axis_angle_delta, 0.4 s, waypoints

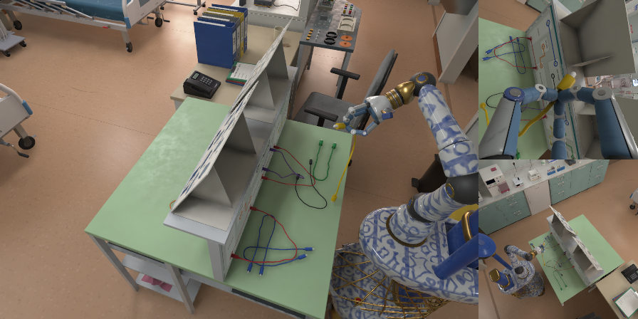R 430 -19 513, 73 39 -55, 66 -62 43, 2, tips 0 -10 133, 8 4 130, -7 6 134. Base. Camera 527 788 1185, 21 -62 -75, -95 -32 0

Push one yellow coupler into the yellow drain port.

position: -0.1 -0.6 4.3; rotation: 0.02 -0.08 -1.00 19.5; gripper: 0.0; thumb: 0.0 0.5 -0.3; index: 0.0 0.0 0.1; middle: 0.7 -0.6 -0.5
base: 0.0 0.0 0.0
